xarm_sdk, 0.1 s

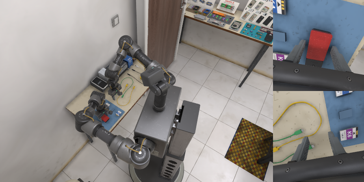R 454 -223 901, 0 0 -100, 31 95 0, 47. L 488 -39 847, 1 0 -100, 31 95 0, 62. Base. Camera -38 522 2158, 23 -55 -81, -94 -34 -3
right.set_servo_cartesian([453.6, -222.7, 900.7, 179.9, -0.1, 162.0])
right.set_gripper_position(364)
left.set_servo_cartesian([488.3, -39.4, 847.1, 179.9, 0.4, 162.0])
left.set_gripper_position(481)
base.move(0.0, 0.0, 0.0)

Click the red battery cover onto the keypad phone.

right.set_servo_cartesian([453.6, -222.8, 900.6, 179.9, -0.1, 162.0])
left.set_servo_cartesian([488.8, -36.0, 868.2, 179.9, 0.5, 161.7])
base.move(0.1, 0.0, 0.0)
